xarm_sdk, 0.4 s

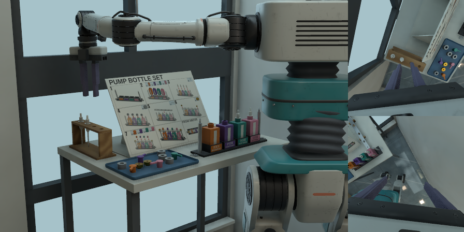R 315 -199 421, 0 0 -100, 0 -100 0, 128. L 297 712 216, 0 -2 -100, -35 -94 2, 30. Base. Camera -1287 417 465, 98 0 -21, 0 -100 0
right.set_servo_cartesian([315.4, -198.9, 420.8, -179.9, -0.1, 0.0])
right.set_gripper_position(850)
left.set_servo_cartesian([297.4, 711.6, 215.7, 178.9, -0.1, -20.4])
left.set_gripper_position(202)
base.move(0.0, 0.0, 0.0)

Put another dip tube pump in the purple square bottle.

right.set_servo_cartesian([315.3, -198.9, 420.9, -180.0, 0.0, 0.0])
left.set_servo_cartesian([305.0, 729.6, 155.4, 179.9, 0.2, -20.9])
base.move(-0.1, 0.1, 0.0)
